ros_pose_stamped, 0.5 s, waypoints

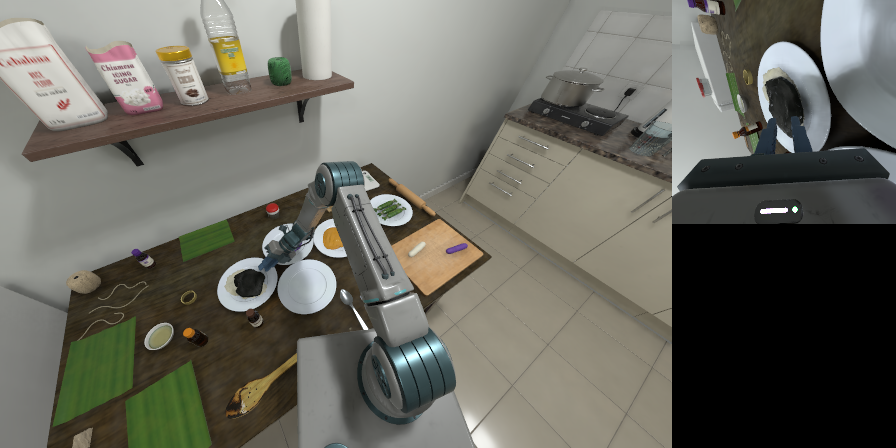R 481 360 72, -28 75 -59, 22 -55 -81, 20. Base. Camera 1 141 839, 65 -8 -75, -13 -99 0
pose: {position: {x: 0.4812, y: 0.3599, z: 0.0718}, orientation: {x: -0.877, y: -0.165, z: 0.078, w: 0.445}}
gripper: {position: 0.0202}
base: {forward: 0.0000, left: 0.0000, turn_left: 0.000}

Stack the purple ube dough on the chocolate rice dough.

pose: {position: {x: 0.4881, y: 0.3406, z: 0.1088}, orientation: {x: -0.861, y: -0.232, z: 0.042, w: 0.451}}
